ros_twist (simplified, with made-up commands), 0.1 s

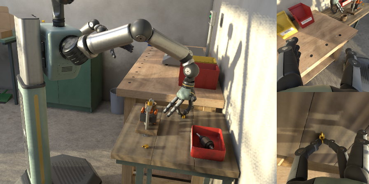R 523 -548 19, -9 1 -100, -97 21 8, 0, tips 0 -11 144, 23 93 137, 0 6 146, -23 93 137. L 494 77 205, 29 -83 -48, -95 -19 -25, 126, tips 0 76 145, 23 -74 147, 0 -74 147, -23 -74 147. Camera -352 -1507 621, 49 79 -36, 86 -51 5

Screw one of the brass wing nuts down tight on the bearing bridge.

right_twist: {linear: {x: -0.005, y: 0.000, z: 0.078}, angular: {x: 0.01, y: 0.01, z: -0.04}}
right_gripper: {position: 0.000}
right_thumb: {thumb_x: 0.000, thumb_y: 0.000, thumb_z: 0.000}
right_index: {index_x: 0.000, index_y: 0.000, index_z: 0.000}
right_middle: {middle_x: 0.000, middle_y: 0.000, middle_z: 0.000}
right_ring: {ring_x: 0.000, ring_y: -0.010, ring_z: 0.002}
left_twist: {linear: {x: 0.000, y: 0.000, z: 0.000}, angular: {x: 0.00, y: 0.00, z: 0.00}}
left_gripper: {position: 0.126}
left_thumb: {thumb_x: 0.000, thumb_y: 0.000, thumb_z: 0.000}
left_index: {index_x: 0.000, index_y: 0.000, index_z: 0.000}
left_middle: {middle_x: 0.000, middle_y: 0.000, middle_z: 0.000}
left_ring: {ring_x: 0.000, ring_y: 0.000, ring_z: 0.000}
